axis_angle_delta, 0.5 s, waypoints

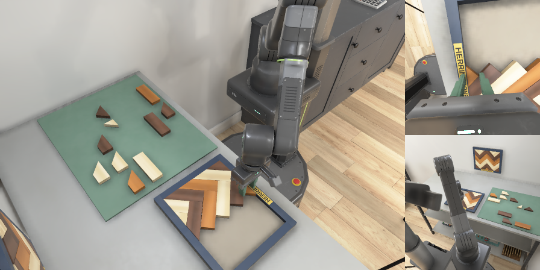R 456 290 39, 0 0 -100, 100 2 0, 32. Base. Camera 889 605 855, -42 -52 -74, -78 63 0

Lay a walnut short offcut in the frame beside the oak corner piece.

position: 0.0 -0.5 1.6; rotation: 0.79 -0.62 -0.01 0.4; gripper: 5.5
base: 0.0 0.0 0.0
